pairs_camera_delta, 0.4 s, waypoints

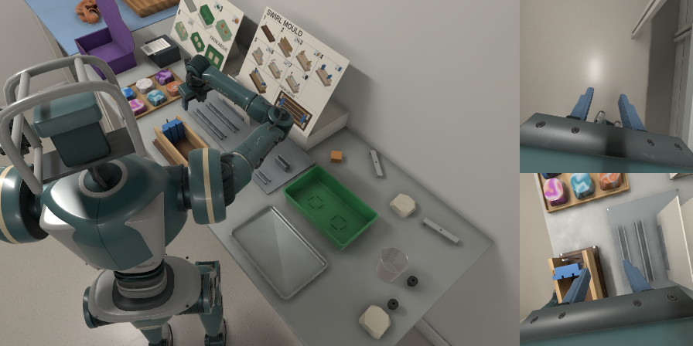R -234 -250 1351, -22 35 91, 78 -49 38, 59. L -738 -68 1224, -17 32 93, 88 -38 30, 45. Base. Camera 1087, 1 -60 -80

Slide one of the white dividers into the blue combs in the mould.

R: position x=+121 y=-80 z=+67 rotation rx=+0.8 ry=-0.2 rz=+0.0 grip=-33 | L: position x=+0 y=+0 z=+0 | base forward=+0 left=+0 turn_left=+0.0
